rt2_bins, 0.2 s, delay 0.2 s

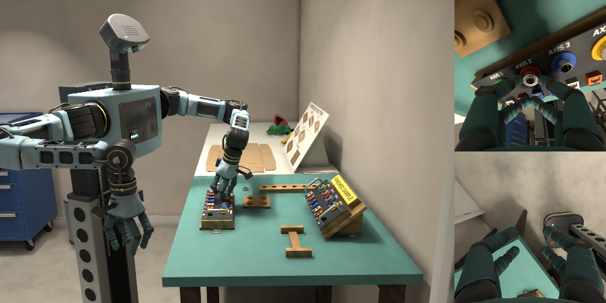R 364 -390 111, 0 0 -100, -99 11 0, 38, tips 18 -27 131, 19 27 131, -19 26 131, -19 -26 131. L 357 116 56, -32 2 -95, -5 -100 0, 19, tips 18 18 130, 19 -17 131, -19 -6 127, -19 7 126. Base. Camera 951 -1045 561, -42 87 -26, 90 43 -3

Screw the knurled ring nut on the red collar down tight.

0 128 128 128 128 128 128 169 128 128 128 128 128 128 128 128 128 128 128 128 132 132 128 128 128 44 246 128 128 128 128 128 128 128 128 128 128 128 128 128 128 128
